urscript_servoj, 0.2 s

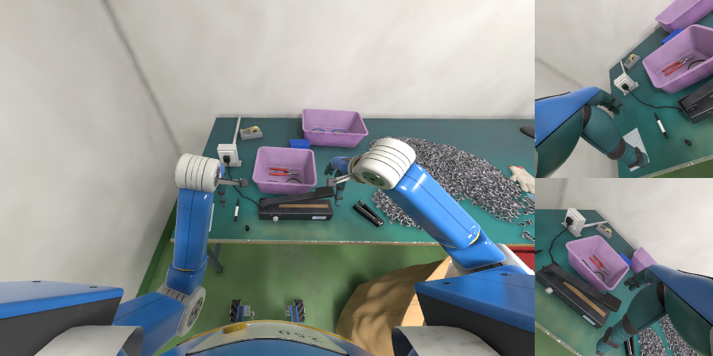R joints 24 49 -18 138 37 -102 51, 469 -199 330, 0 0 -100, 100 0 0, 96, tips 15 -12 123, 21 106 124, 4 106 125. L joints 15 -1 -13 132 -16 -113 20, 478 143 296, -1 0 -100, -98 -21 0, 86, tips 15 3 125, 21 -97 125, 4 -100 125. Torso joints 716. Base. Head 0 49. Camera 131 -1 754, 66 0 -75, 0 -100 0
servoj([0.4179, 0.8588, -0.3187, 2.4090, 0.6457, -1.7727, 0.8923]) # right
rq_move(0) # right
set_thumb([0.015, -0.012, 0.123]) # right
set_index([0.021, 0.106, 0.124]) # right
set_middle([0.004, 0.106, 0.125]) # right
servoj([0.2599, -0.0112, -0.2284, 2.3102, -0.2760, -1.9692, 0.3407]) # left
rq_move(27) # left
set_thumb([0.015, 0.003, 0.125]) # left
set_index([0.021, -0.097, 0.125]) # left
set_middle([0.004, -0.100, 0.125]) # left
set_torso([0.716])
set_base([0.000, 0.000, 0.0000])
set_head([0.0010, 0.8501])

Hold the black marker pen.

servoj([0.4186, 0.8591, -0.3174, 2.4099, 0.6472, -1.7742, 0.8926]) # right
servoj([0.2539, -0.0275, -0.2687, 2.2420, -0.3989, -1.9426, 0.4802]) # left
rq_move(45) # left
set_thumb([0.015, -0.001, 0.125]) # left
set_index([0.021, -0.093, 0.125]) # left
set_middle([0.004, -0.095, 0.125]) # left
